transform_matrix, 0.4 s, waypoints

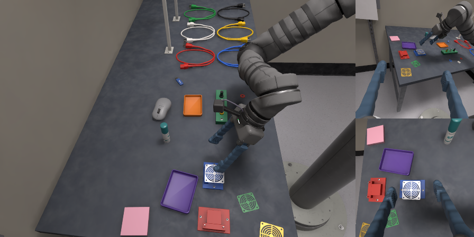R 556 -129 886, 47 -10 -88, -36 -93 -8, 84. L 401 249 1019, 51 -76 -40, -82 -57 5, 124. Camera 751 122 1451, -20 -59 -78, -91 41 -7
right matrix: 0.807 -0.363 0.467 0.556 -0.357 -0.928 -0.105 -0.129 0.471 -0.082 -0.878 0.886; gripper: 0.084
left matrix: 0.262 -0.820 0.509 0.401 -0.302 -0.571 -0.763 0.249 0.917 0.046 -0.397 1.019; gripper: 0.124

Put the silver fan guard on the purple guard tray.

right matrix: 0.824 -0.506 0.255 0.567 -0.484 -0.862 -0.147 -0.107 0.294 -0.002 -0.956 0.859
left matrix: 0.261 -0.820 0.509 0.401 -0.301 -0.571 -0.764 0.249 0.917 0.046 -0.396 1.019
